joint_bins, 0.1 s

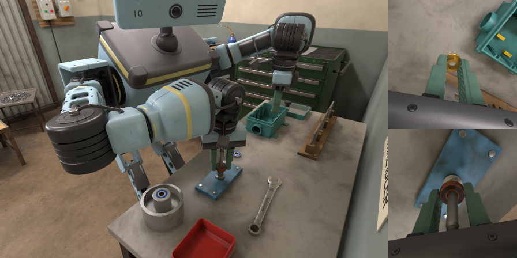R joints 127 26 -88 110 97 -92 -60, 444 -65 917, -1 1 -100, -58 -81 0, 30. L joints 151 43 -99 113 114 -92 98, 445 184 1017, -1 0 -100, -50 86 0, 16. Torso joints 345. Base. Camera 769 -451 1323, -65 57 -50, 67 75 -1

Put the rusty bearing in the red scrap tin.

129 128 128 128 129 128 91 0 128 128 128 128 128 128 128 19 127 128 128 128
